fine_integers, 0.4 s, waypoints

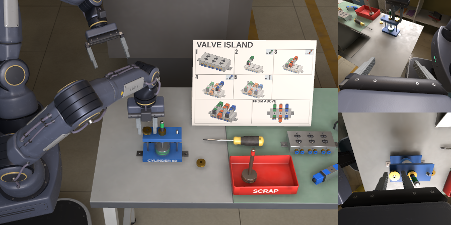R 465 -102 914, 0 -1 -100, 98 -21 1, 37. L 410 210 978, 16 -74 -65, -98 -16 -6, 110. Base. Camera 245 -1216 2037, 19 71 -68, 97 -26 0
46494,-10189,91418,24362,19723,-13,3724,40995,21046,97838,18683,-16291,9106,11000,0,0,0

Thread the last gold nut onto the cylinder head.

46494,-10189,96418,23344,20985,45,3724,40997,21034,97842,18684,-16300,9113,11000,-2,-1,0
